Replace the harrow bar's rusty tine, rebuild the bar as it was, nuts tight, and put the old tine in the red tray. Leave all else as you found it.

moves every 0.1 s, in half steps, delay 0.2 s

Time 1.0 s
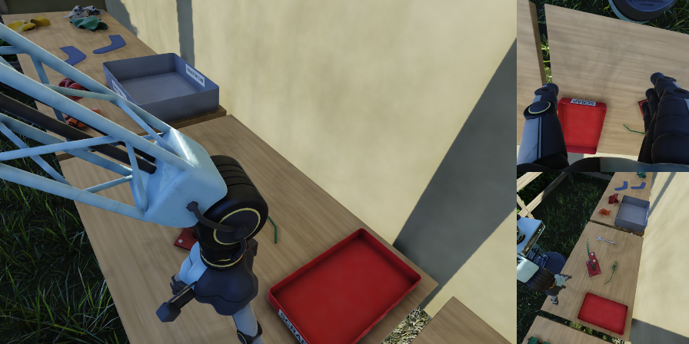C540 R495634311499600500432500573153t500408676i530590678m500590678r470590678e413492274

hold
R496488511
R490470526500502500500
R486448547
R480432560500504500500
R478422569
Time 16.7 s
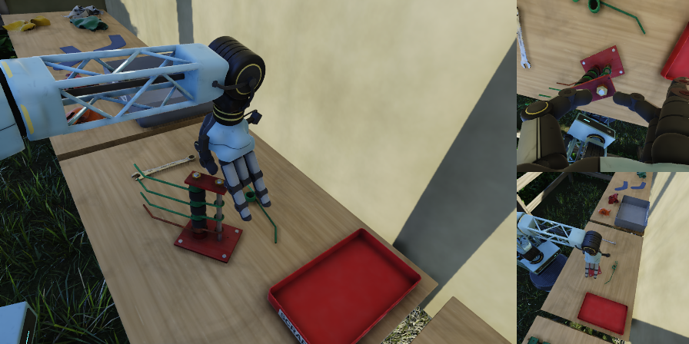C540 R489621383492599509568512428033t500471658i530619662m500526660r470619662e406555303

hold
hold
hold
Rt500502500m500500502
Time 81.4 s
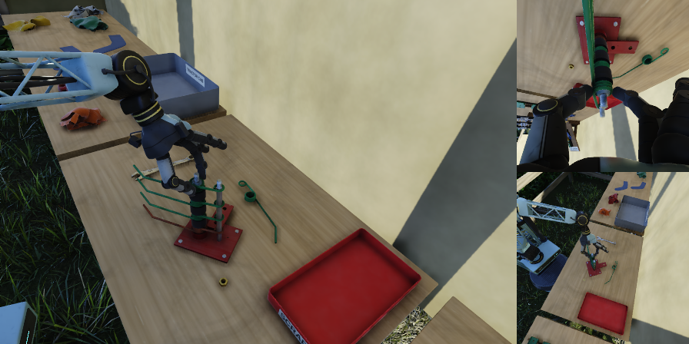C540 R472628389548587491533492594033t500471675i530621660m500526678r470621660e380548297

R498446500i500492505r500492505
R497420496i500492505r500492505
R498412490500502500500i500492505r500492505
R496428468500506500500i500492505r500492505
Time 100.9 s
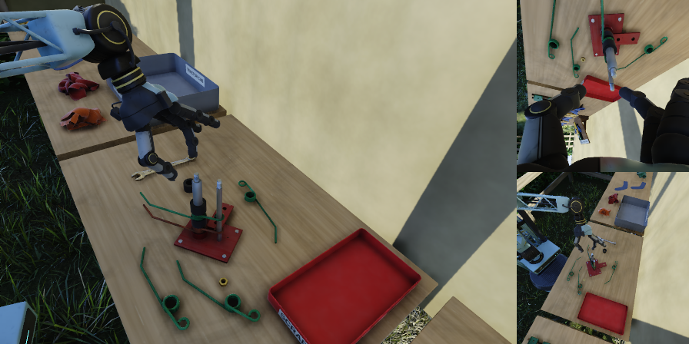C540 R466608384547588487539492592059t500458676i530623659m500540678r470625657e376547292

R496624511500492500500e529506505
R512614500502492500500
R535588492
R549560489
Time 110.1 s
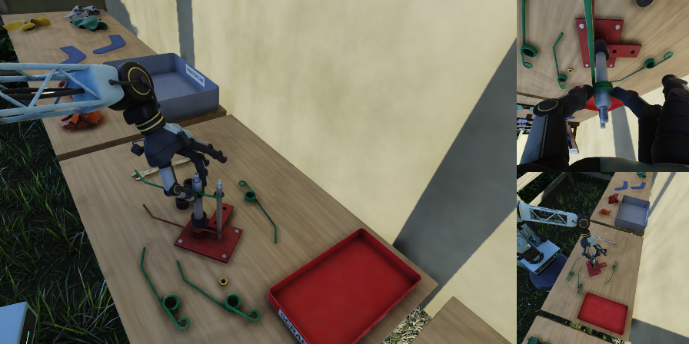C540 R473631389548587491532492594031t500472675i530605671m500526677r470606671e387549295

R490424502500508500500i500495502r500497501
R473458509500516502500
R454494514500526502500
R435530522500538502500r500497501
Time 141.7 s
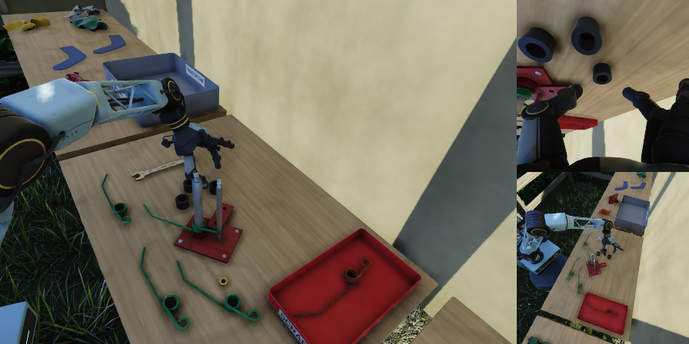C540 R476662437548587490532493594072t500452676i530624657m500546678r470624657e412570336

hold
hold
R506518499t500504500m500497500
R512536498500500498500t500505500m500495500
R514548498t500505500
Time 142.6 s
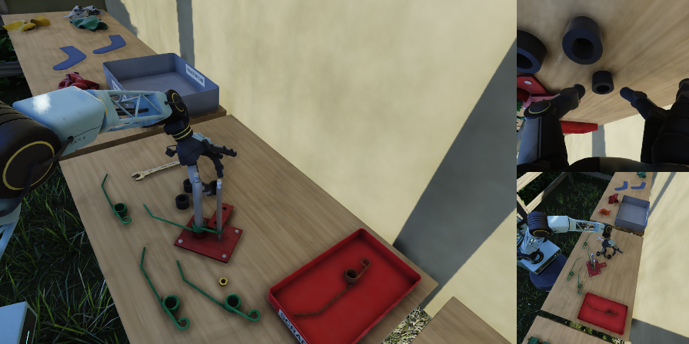C540 R479671436548587490532493594061t500457676i530624657m500541678r470624657e414572338

Rt500501500i500501500m500499500r500501500
Rt500504499i500500501m500495499r500499500
R500502502t500501500i500502499m500502500r500500499
Rm500499500
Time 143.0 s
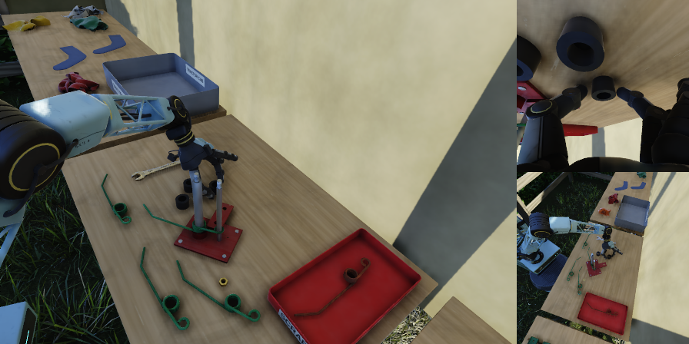C540 R480674436548587490532493594051t500460676i530623658m500535678r470624657e415573339

Rt500504501m500497501
Rt500508500m500492500
Rt500511500m500496500
Rt500505500m500495500
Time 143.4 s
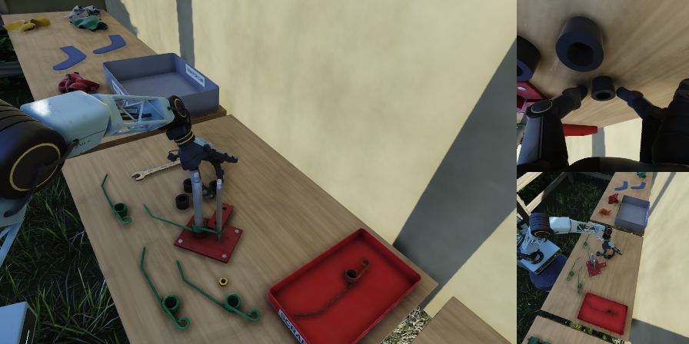C540 R480674436548587490532493594051t500461676i530625657m500535678r470619662e415573339

Rt500505500m500496500
Rt500504499i500499500m500495499
Rt500513496i500496503m500482494r500502498
Rt500522493i500493506m500470488r500498501
Rt500523492i500492506m500469487r500495504
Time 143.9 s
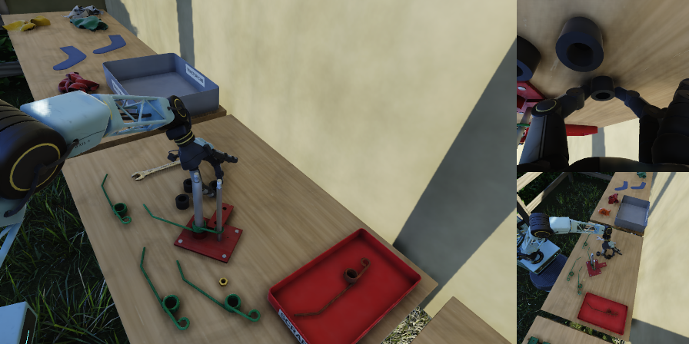C540 R480674436548587490532493594038t500467676i530625657m500529678r470619662e415573339

R500498500i500492506m500469488r500494504
R500480500i500492506m500470488r500496503
R500454498502500500500t500519494i500492505m500473490r500497502
R498430490t500513497i500492505m500482495r500499501
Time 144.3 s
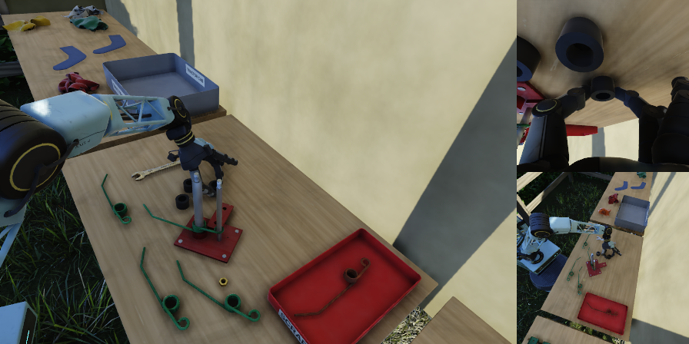C540 R480674436548587490532493594034t500469675i530617663m500527677r470613667e415573339

R498418478t500509498i500492505m500488497
R496404464i500492505
R493396452t500509498i500492505e474460444
R493392448i500491504m500486496r500501499e471460440
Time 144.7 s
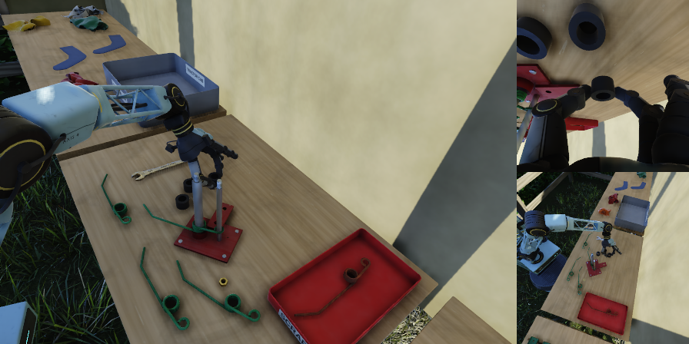C540 R480662434548587491532492594035t500469675i530607670m500527678r470607671e412569334

R494396444i500493503e465464441
R491398441t500511497i500495502m500484495
R490402435t500513496m500482494r500497501
R491406426t500514496m500479493r500496502
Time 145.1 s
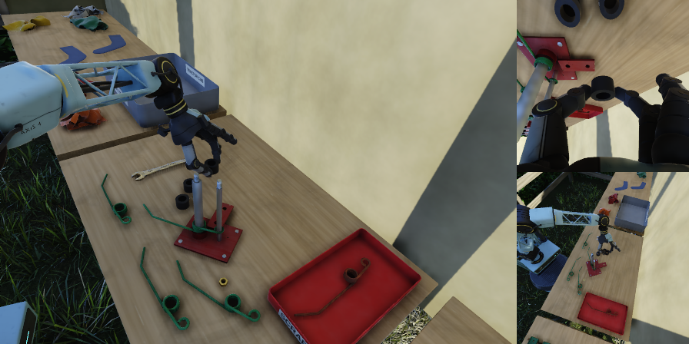C540 R478640424549587491532492594035t500469676i530597675m500527678r470607671e405560322

R488412421t500516495m500477492r500495503
R489422415t500517495m500475491r500494503
R488432411
R489450419
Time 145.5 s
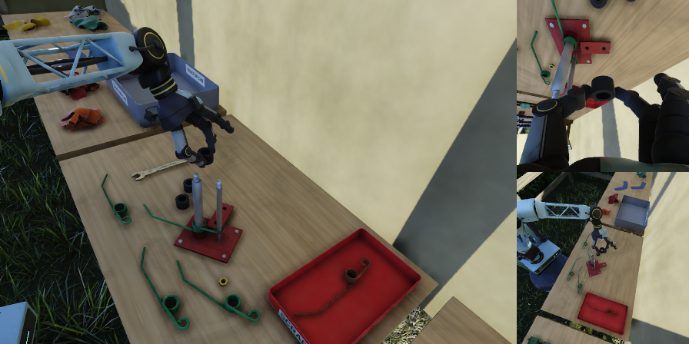C540 R476621409549587491532492594035t500469676i530595676m500527678r470604672e395553310

R490470431t500516495m500476491r500497501
R494500454r500497501
R495516474t500511497i500499501m500483495r500496502
R501518492t500506498m500490497r500497501
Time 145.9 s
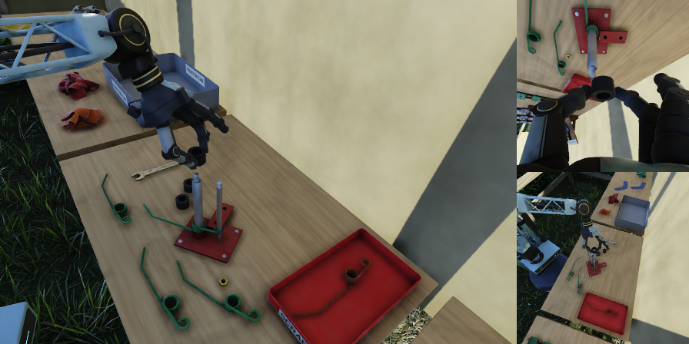C540 R473610392548587491532492594034t500470676i530595676m500527678r470598675e382548298

hold
R500500500
Rt500508498m500489497
R500502500m500488497r500501500
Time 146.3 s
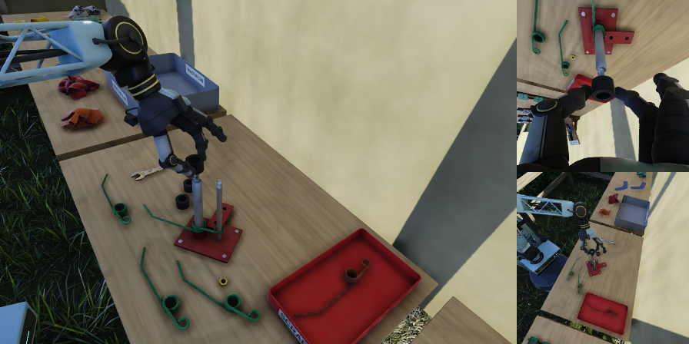C540 R473613389548587491532492594036t500469676i530594677m500528678r470594677e380548296

R502514498500500502500t500509498
R504526497
R504534497500500502500
R502538500
R500538500
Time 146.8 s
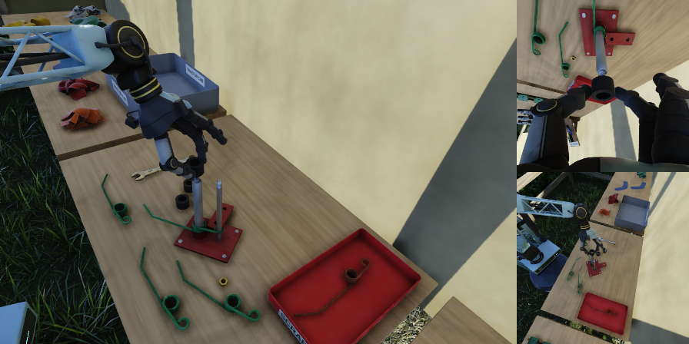C540 R473615389548587491532492594036t500469676i530594677m500528678r470595676e380548296

R500532500
R500520500
hold
R500500500t500507498
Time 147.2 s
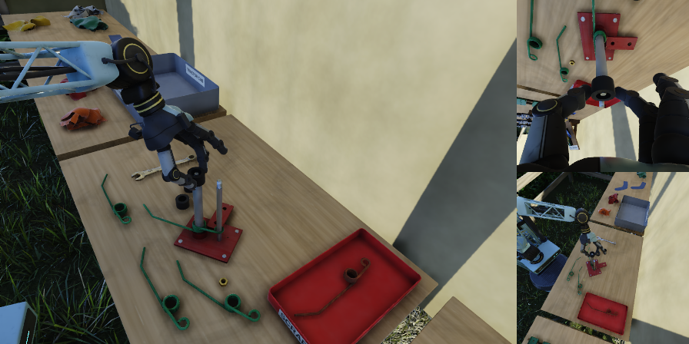C540 R473622389547588491532492594036t500469676i530594677m500528678r470595676e381548297

hold
R500504500
R500524500
R500548500
R500572498
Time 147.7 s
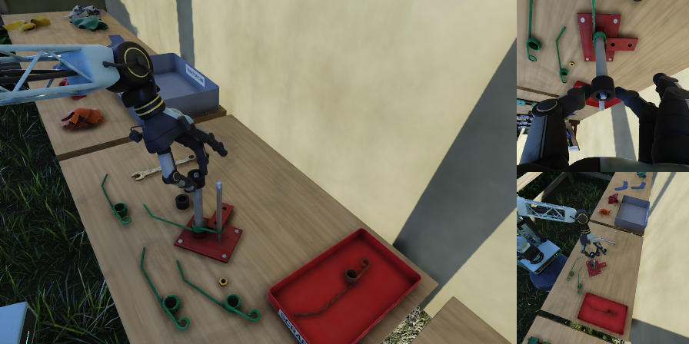C540 R473624389547588491532492594036t500469676i530594677m500528678r470595676e381548297

R500584500
R500588500t500508498i500501499m500487496
R500588500t500510497m500484495
R500586498t500512497m500482494
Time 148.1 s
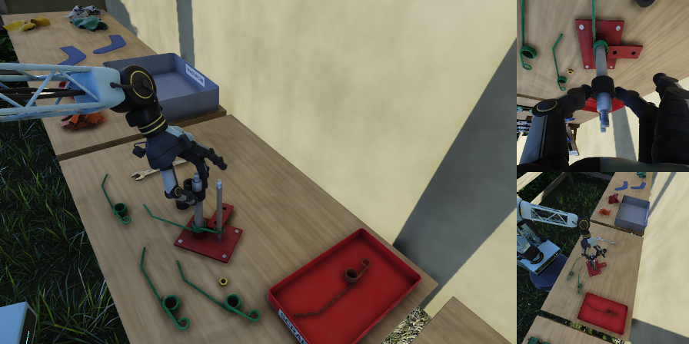C540 R473637389547588491532493594036t500469676i530594677m500528678r470595676e384549298

R498578500t500514496m500479493
R498560500t500515495m500477492
R500542500t500517495m500474491
R500520500t500515495i500499500m500477492
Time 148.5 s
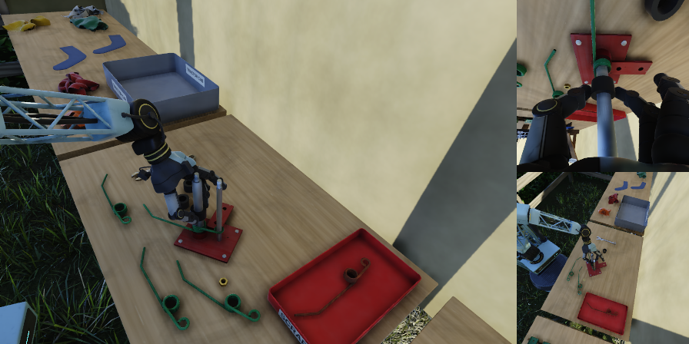C540 R474655389547588491532493594035t500470676i530595676m500527678r470595676e388550302

Rt500510497i500499501m500485495r500499500
R500500498t500506498i500499501m500490497
hold
Rm500488497
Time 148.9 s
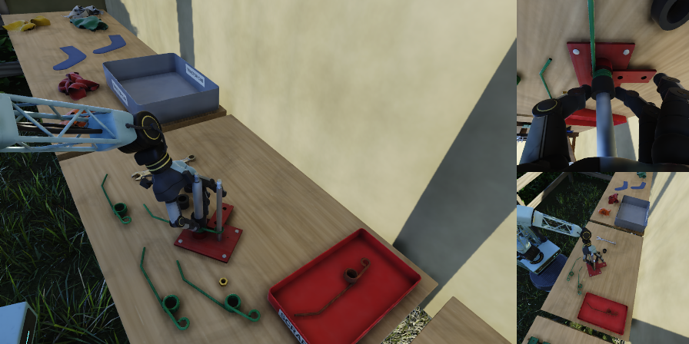C540 R473661389547588491532492594034t500470675i530594676m500527677r470595676e390551303

Rt500508498r500501500
R500500500t500504499m500494498
R500498500t500500501m500500501r500499500
Rt500499500m500501500r500499500
Rt500499500
Rt500499499m500500499
